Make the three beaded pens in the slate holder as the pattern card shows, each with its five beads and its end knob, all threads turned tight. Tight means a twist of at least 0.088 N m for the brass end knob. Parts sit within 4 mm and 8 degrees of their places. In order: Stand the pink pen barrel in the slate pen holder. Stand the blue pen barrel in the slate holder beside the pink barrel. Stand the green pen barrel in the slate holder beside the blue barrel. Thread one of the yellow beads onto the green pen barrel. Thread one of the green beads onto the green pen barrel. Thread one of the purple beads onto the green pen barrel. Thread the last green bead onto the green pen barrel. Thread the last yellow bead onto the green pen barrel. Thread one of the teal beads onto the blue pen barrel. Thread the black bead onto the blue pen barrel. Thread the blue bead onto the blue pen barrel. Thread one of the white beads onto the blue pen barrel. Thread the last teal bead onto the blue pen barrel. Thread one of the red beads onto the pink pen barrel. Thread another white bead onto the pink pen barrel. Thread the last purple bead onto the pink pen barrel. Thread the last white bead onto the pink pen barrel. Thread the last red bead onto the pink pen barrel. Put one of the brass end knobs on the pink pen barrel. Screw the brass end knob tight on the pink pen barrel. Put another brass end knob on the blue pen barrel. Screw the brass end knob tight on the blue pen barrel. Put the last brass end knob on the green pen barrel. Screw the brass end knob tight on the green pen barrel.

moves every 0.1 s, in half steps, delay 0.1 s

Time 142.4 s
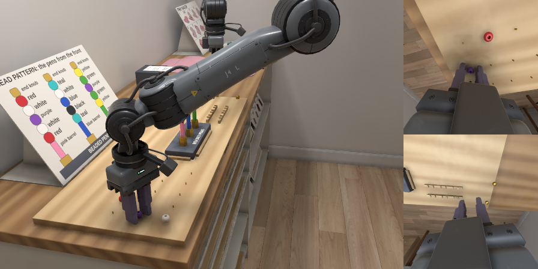C525 R506591572500600500500500600026e573500597 L458621409500600500564500577027e539526418

hold
hold
hold
hold
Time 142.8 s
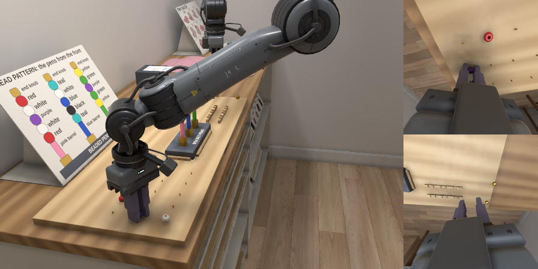C525 R506591572500600500500500600026e573500597 L458621409500600500564500577015e539526418

L500500500500500500496
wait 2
L501474506
L504450517
L512444546
L521446575
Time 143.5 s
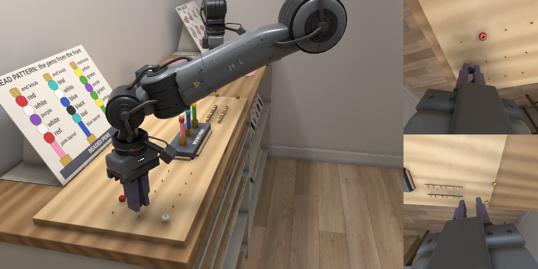C525 R506591572500600500500500600026e573500597 L459612414500600500564500577015e544526418

L527450590
L527452592
L525452592
L525452592
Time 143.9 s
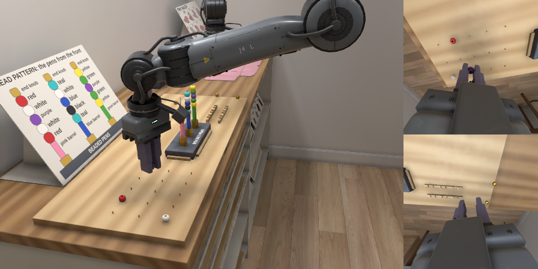C525 R506591572500600500500500600026e573500597 L465600434500600500564500577015e551525416

L525452592
L525452592
L525452592
L525452590
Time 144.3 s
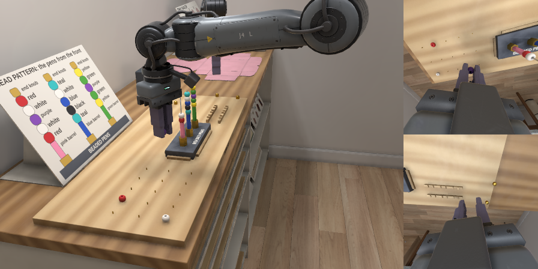C525 R506591572500600500500500600026e573500597 L471590455500600500564500577015e548525410

L525452590
L523452590
L522456581
L517462569
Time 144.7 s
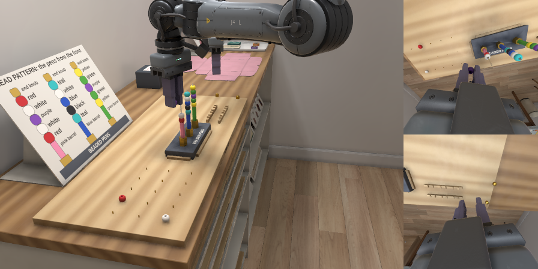C525 R506591572500600500500500600026e573500597 L477579474500600500564500577015e538526409

L512474548
L507486527
L504494513
hold
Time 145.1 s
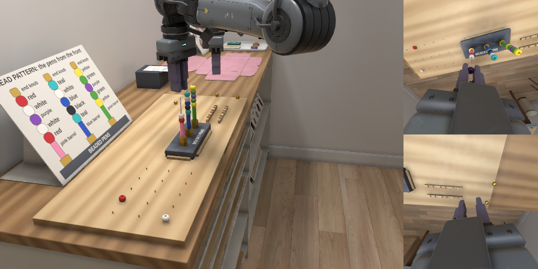C525 R506591572500600500500500600026e573500597 L479575481500600500564500577015e535526412

L500500502
hold
hold
L500516500
L500532500
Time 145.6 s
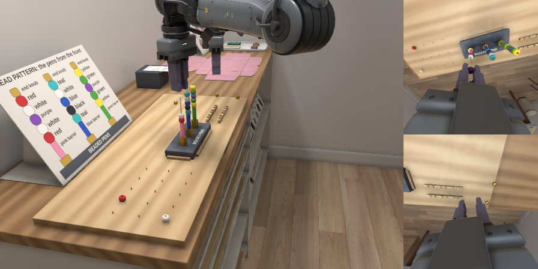C525 R506591572500600500500500600026e573500597 L479577481500600500564500577015e535526412

L500534500
L500530500
L500540500
L500550500
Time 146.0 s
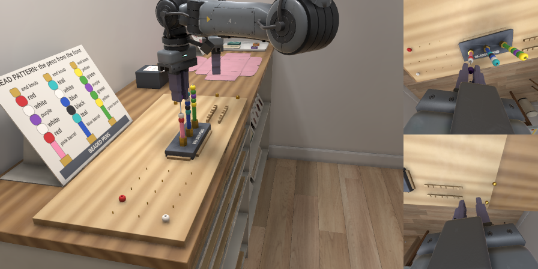C525 R506591572500600500500500600026e573500597 L479585481500600500564500577015e538526415

L500542500
L500526500
L500512500
hold
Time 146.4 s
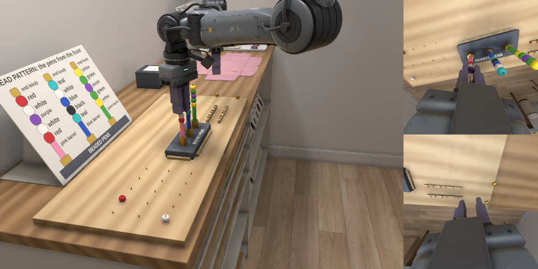C525 R506591572500600500500500600026e573500597 L479591482500600500564500576015e539526417

hold
hold
L500500500500500500512
hold
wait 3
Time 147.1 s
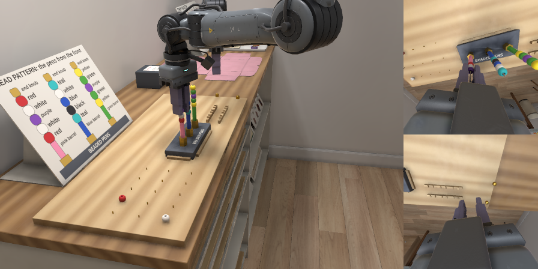C525 R506591572500600500500500600026e573500597 L479591482500600500564500576026e539526417

hold
L500496500
L500474500
L501450496
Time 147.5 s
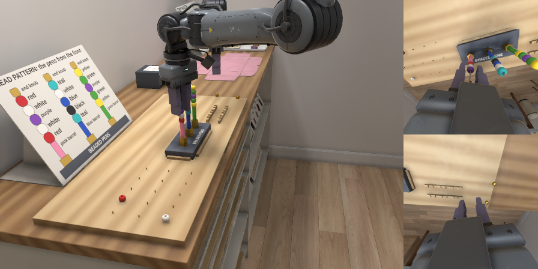C525 R506591572500600500500500600026e573500597 L479589482500600500564500577027e539526416

L498436482
L497438463
L496474437
L495514415
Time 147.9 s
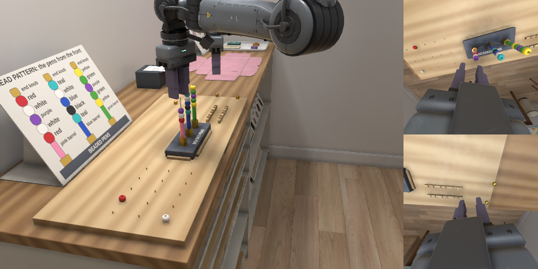C525 R506591572500600500500500600026e573500597 L478578473500600500564500576027e540525408

L494536404
L494540406
L493542410
L493542410
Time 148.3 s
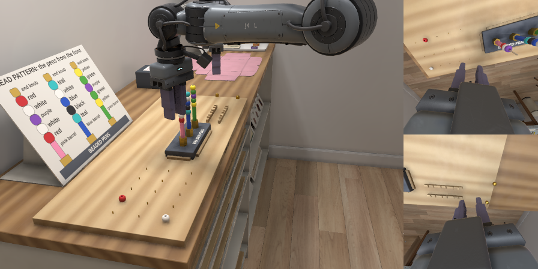C525 R506591572500600500500500600026e573500597 L476586452500600500564499576027e553524407

L494542408
L494542406
L494542408
L494542408
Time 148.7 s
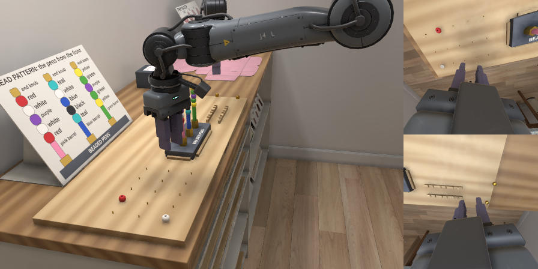C525 R506591572500600500500500600026e573500597 L474596432500600501564499576027e561523414

L494542408e499500536
L493540410e490502533
L494536423e483504520
L494530435e483504510
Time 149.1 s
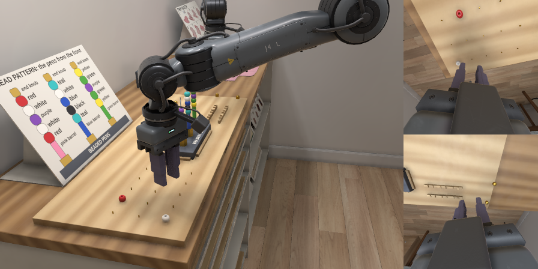C525 R506591572500600500500500600026e573500597 L473605412500600501564499576027e559523421

L496520453e485504504
L497512473
L500504488
hold
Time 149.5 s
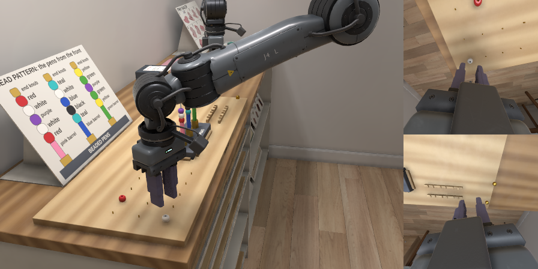C525 R506591572500600500500500600026e573500597 L473608405500600500564500576027e557524422

L498500500
hold
L500502500
L500516500
L500534500
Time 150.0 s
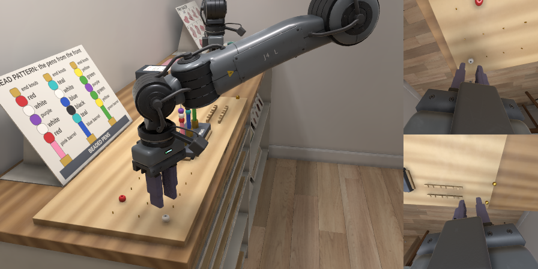C525 R506591572500600500500500600026e573500597 L472609405500600500564500576027e556524422

L498544500
L500546500
L500536502
L500524502
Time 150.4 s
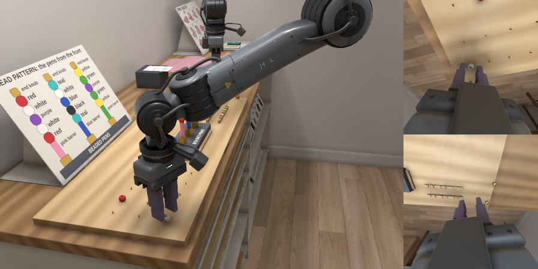C525 R506591572500600500500500600026e573500597 L472618405500600500564500577027e552525421

L500512500
hold
hold
L500500500500500502485
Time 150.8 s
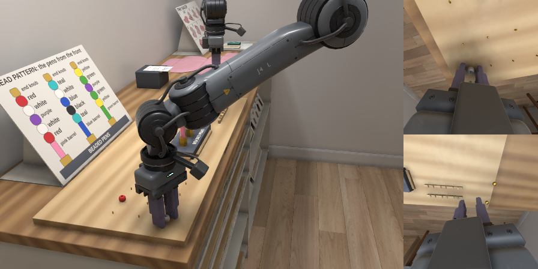C525 R506591572500600500500500600026e573500597 L472621405500600500564500577027e551525421

hold
hold
hold
hold
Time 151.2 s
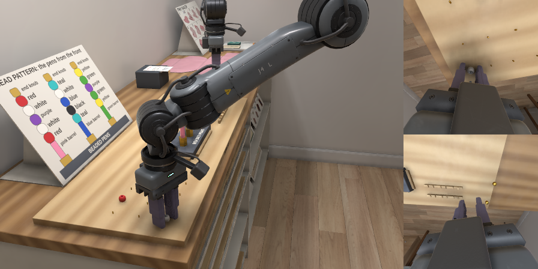C525 R506591572500600500500500600026e573500597 L472621405499600500564500577016e552525421

hold
hold
L500500500500500498496
hold
L500500500
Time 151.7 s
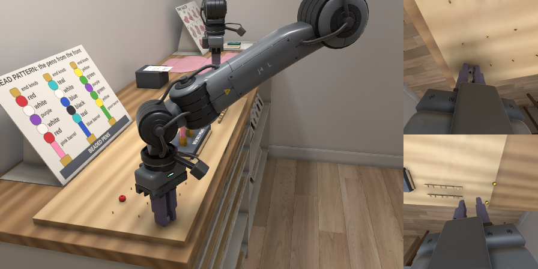C525 R506591572500600500500500600026e573500597 L472621405500600500564500577015e551525421

hold
L500496500
L499478504
L500458512
L505450539
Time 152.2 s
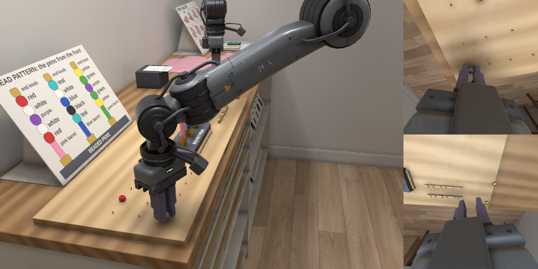C525 R506591572500600500500500600026e573500597 L472616407500600500564500577015e554524421

L506448565
L506452581500500500500
L505454583
L505456583
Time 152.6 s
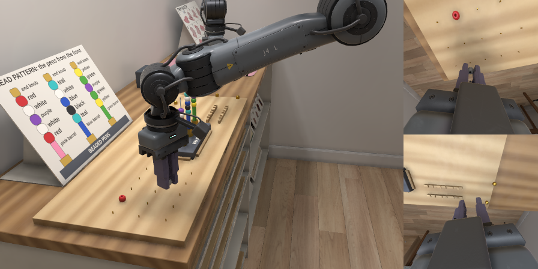C525 R506591572500600500500500600026e573500597 L474604423500600500564501577015e560523418

L505456585
L505454587
L505454587
L505454585
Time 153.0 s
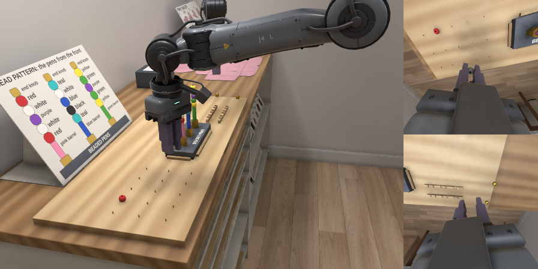C525 R506591572500600500500500600026e573500597 L475594443499600500564501577015e557523410

L505456583
L505456585
L505458585
L505458587
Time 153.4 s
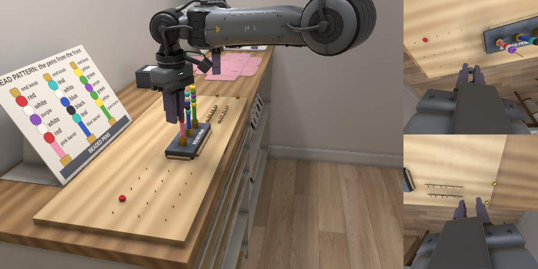C525 R506591572500600500500500600026e573500597 L477584461500600499564501577015e546525406

L505460585
L504466575
L504472561
L503482543e467500518
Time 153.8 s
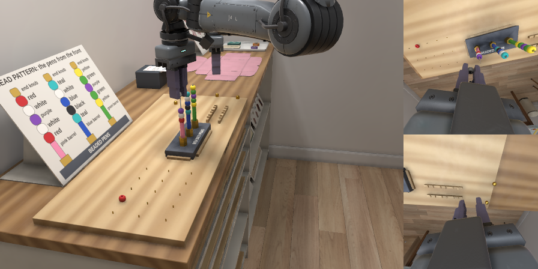C525 R506591572500600500500500600026e573500597 L478577478500600500564501577015e535526410

L501490524e478500511
L501496510
L501498504
hold
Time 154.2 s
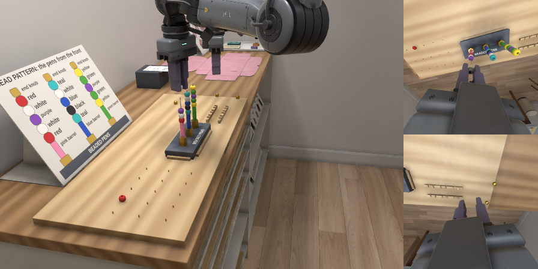C525 R506591572500600500500500600026e573500597 L479575482500600500564500577015e532526411

hold
hold
L500516500
L498530500
L500530500
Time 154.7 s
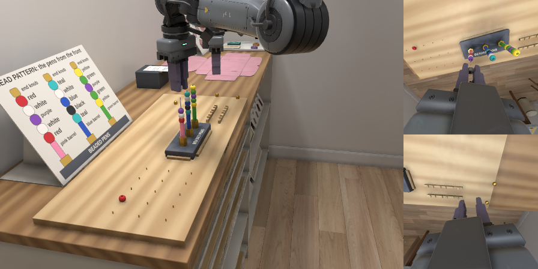C525 R506591572500600500500500600026e573500598 L478577482500600500564500577015e533526413

L500526500
L500532498
L500538498
L502530500
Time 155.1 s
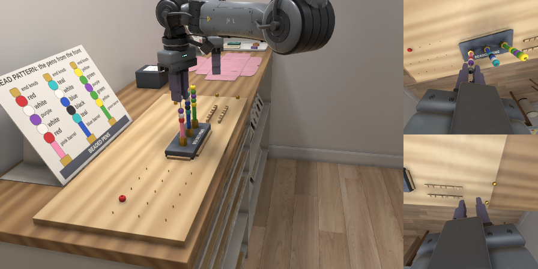C525 R506591572500600500500500600026e573500597 L478585481500600500564500577015e537526415

L500518500
L498508500
L500502500
hold
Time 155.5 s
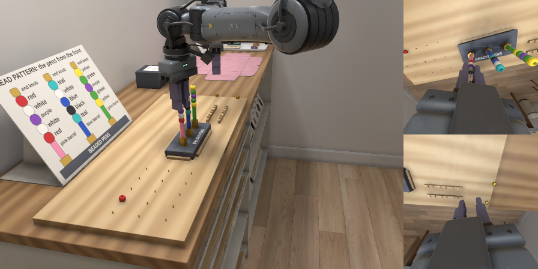C525 R506591572500600500500500600026e573500597 L478588481500600500564500576015e538526416

L500500500
hold
L500500500500500500512
hold
hold
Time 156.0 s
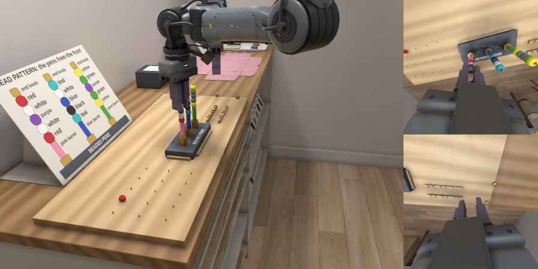C525 R506591572500600500500500600026e573500598 L478588481500600500564500577015e538526416

hold
hold
hold
L500496500
L500474500
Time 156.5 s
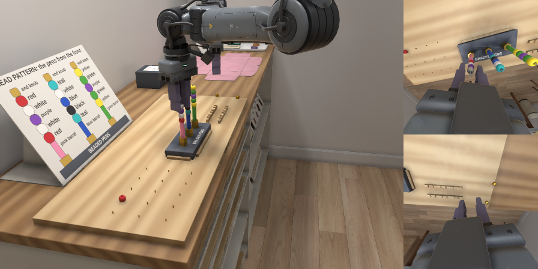C525 R506591572500600500500500600026e573500598 L479588481500600500564500577027e538526416

L497454496
L485452476
L476464455
L466496435
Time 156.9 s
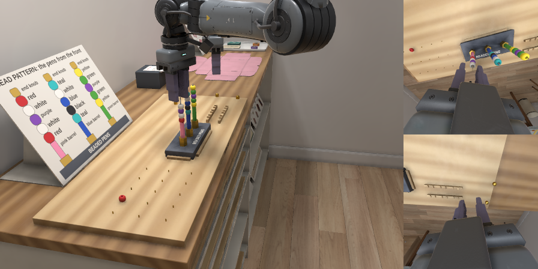C525 R506591572500600500500500600026e573500598 L476579478500600500564500577027e535526411

L459530426
L460546422
L459548424
L457548424
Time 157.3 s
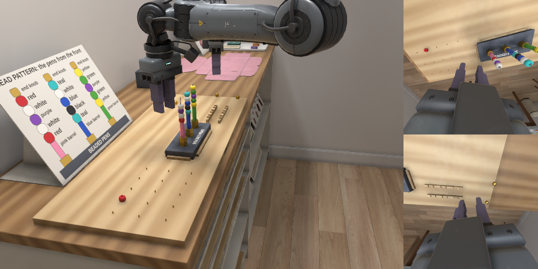C525 R506591572500600500500500600026e573500597 L467585461500600500564500577027e542526413

L455546424
L458546422
L458546422
L457546424
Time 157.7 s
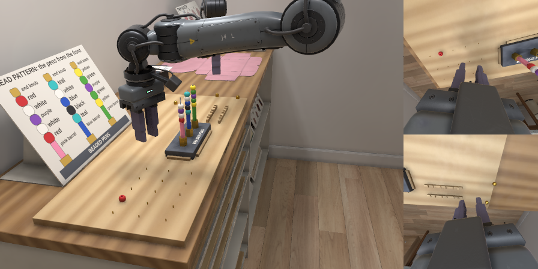C525 R506591572500600500500500600026e573500597 L458596444500600500564500577027e541526419

L457544426
L464540435
L471532446
L481522463
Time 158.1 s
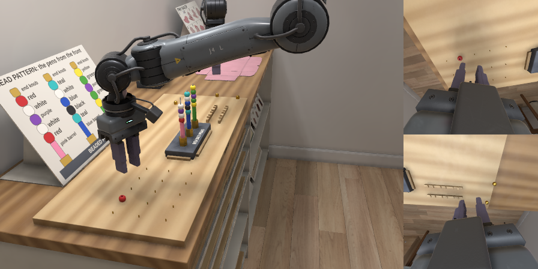C525 R506591572500600500500500600026e573500597 L449606429500600500564500576027e534526421

L489512478
L493506489
hold
hold
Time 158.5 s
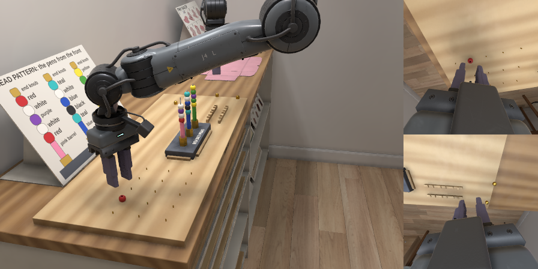C525 R506591572500600500500500600026e573500597 L446608424500600500564500576027e532526421

hold
L502516500
L500534500
L500544502
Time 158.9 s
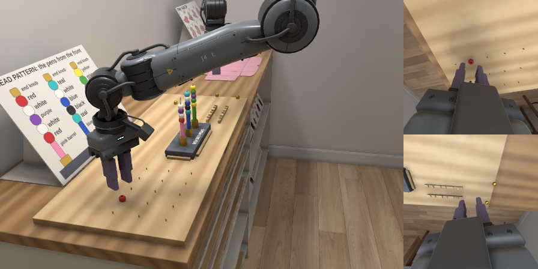C525 R506591572500600500500500600026e573500597 L447612424500600500564500577027e531526421

L500546502
L502538500
L500524500
L498510500
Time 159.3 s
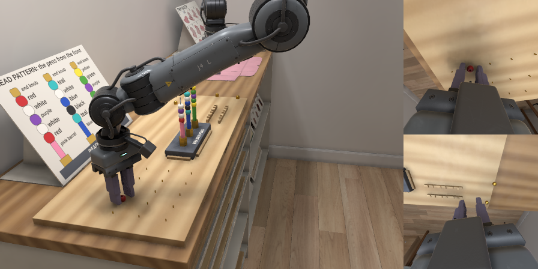C525 R506591572500600500500500600026e573500598 L447620425500600500564500576027e528525422

hold
hold
L502500500500500500485
hold
L500500500
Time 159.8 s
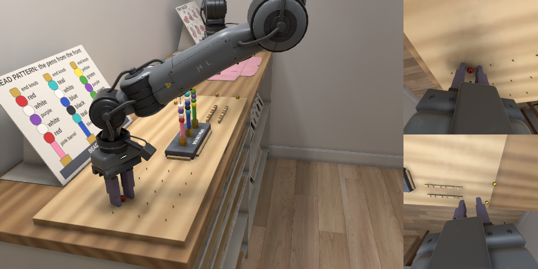C525 R506591572500600500500500600026e573500598 L447620425500600500564500577023e528525422

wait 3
L500500500500500500496
hold
hold
L502478502
L505454509
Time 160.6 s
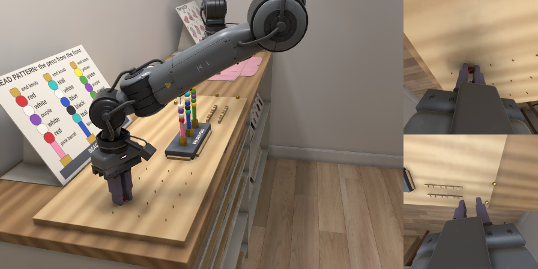C525 R506591572500600500500500600026e573500598 L447620425500600500564500577015e529525422

L518444533
L531442556
L539444570
L541446572
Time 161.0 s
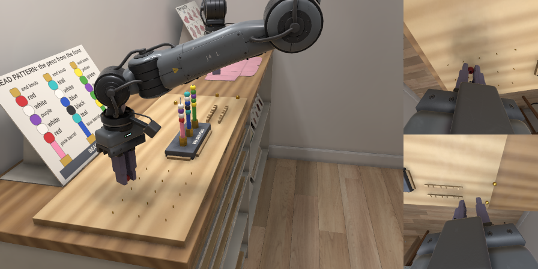C525 R506591572500600500500500600026e573500597 L451607433499600500564500577015e538526421

L541448574
L541450576
L541452576
L541452574
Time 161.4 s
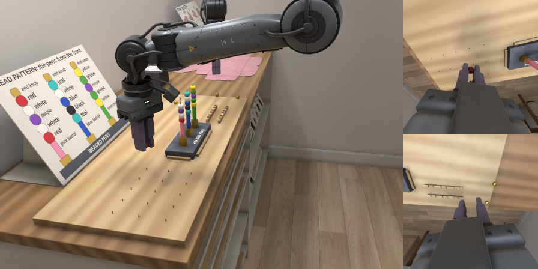C525 R506591572500600500500500600026e573500597 L461596450499600500564501577015e543526416

L543452576
L543452576
L541454576
L539454574e459500491
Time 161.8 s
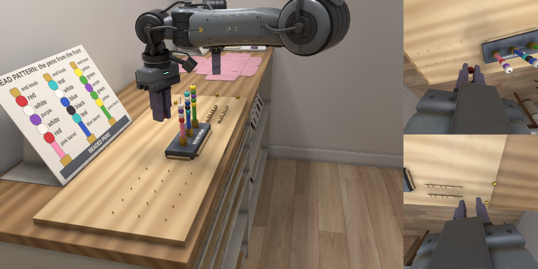C525 R506591572500600500500500600026e573500597 L470585466499600500564501577015e539526411

L534458565e458498497
L528466552
L520478535
L512488520
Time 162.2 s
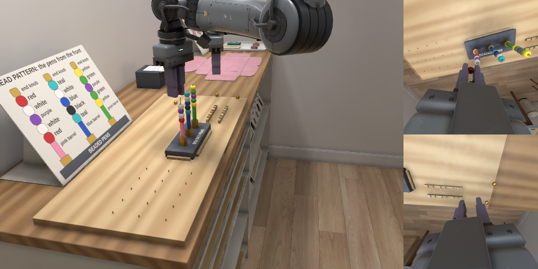C525 R506591572500600500500500600026e573500597 L478576479500600500564500576015e532525411

L503494510
hold
L500500500
hold
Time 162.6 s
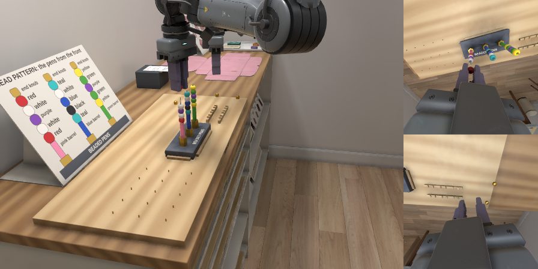C525 R506591572500600500500500600026e573500597 L479575481500600500564500577015e531525411

L500500500
hold
L500502500
L502516500
L502532500
L500532500
L500526500
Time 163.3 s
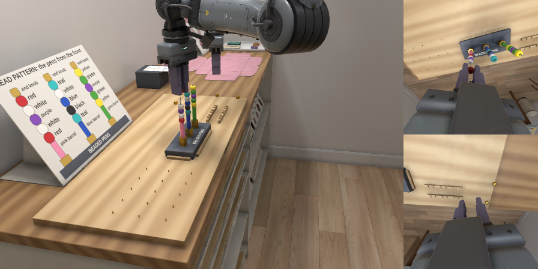C525 R506591572500600500500500600026e573500597 L479580481500600500564500576015e534526413

L500524500
L500522500
L500512500
L500504500
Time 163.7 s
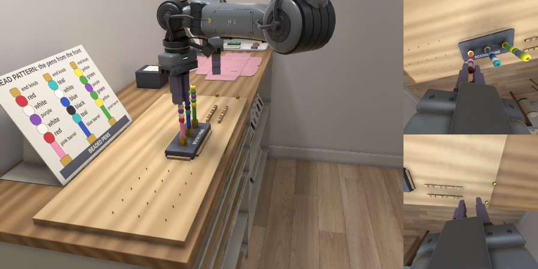C525 R506591572500600500500500600026e573500597 L479585481500600500564500576015e536526415

hold
hold
L500500500500500500512
hold
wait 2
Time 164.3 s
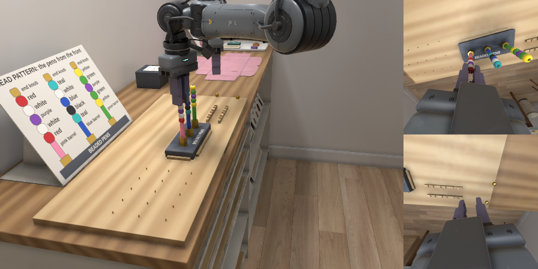C525 R506591572500600500500500600026e573500597 L479585481500600500564500576020e536526415

hold
hold
R500508512500498500500 L500484500
R500522532500492500500 L500458500
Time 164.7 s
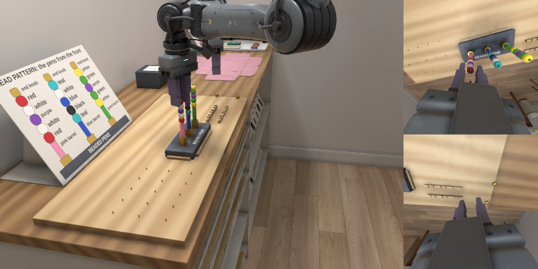C525 R506592573500600500500500600026e573500598 L479584481500600500564500577027e535526414

R501534555498484500500 L501456490503500506500
R501544573498478500500 L506478472512496518500
R503552583500474500500 L511502461517494526500
R503556585500474500500 L511516459521492529500
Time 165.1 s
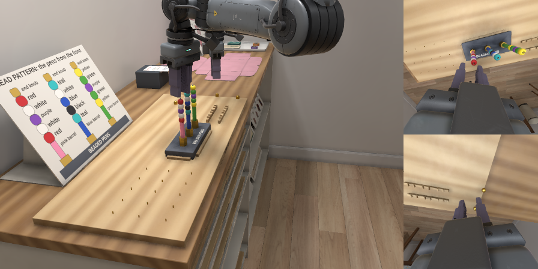C525 R506601588501600499484501599026e572497600 L480578476488599508562502578027e541525404

R500550581500478500500 L507522463520492531500
R501542573502480500500 L509526461518492531500
R501532553502484502500 L508526457518492533500
R500520532500490502500 L510526455520492533500
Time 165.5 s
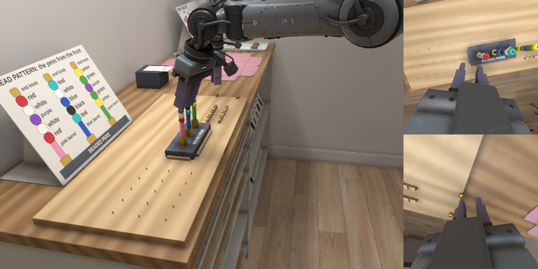C525 R507611604500600500469501595026e567498600 L481583467465591521557503582027e570518402

R500510516500494500500 L510524457520492531500
R497504506 L509522459520494531500
L511522459520494531500
R502500500 L514524457520492531500
